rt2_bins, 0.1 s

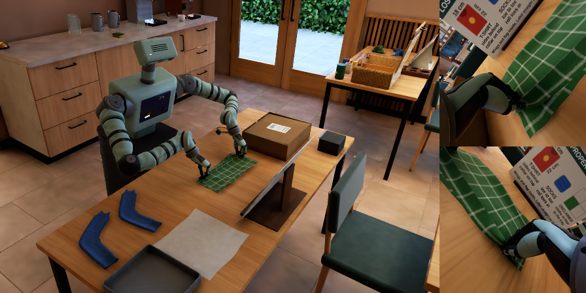R 476 -21 13, -1 0 -100, 97 23 -1, 0, tips 14 32 106, 17 45 105, 3 40 106. L 488 242 13, -1 0 -100, -100 3 1, 0, tips 12 -32 104, 18 -41 105, 7 -44 104. Base. Camera 1395 -1038 968, -55 67 -50, 77 64 2

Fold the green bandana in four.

0 128 128 128 128 128 128 255 128 128 128 128 128 128 128 128 128 129 128 128 128 128 128 255 128 128 128 128 128 128 128 128 128 128 128 128
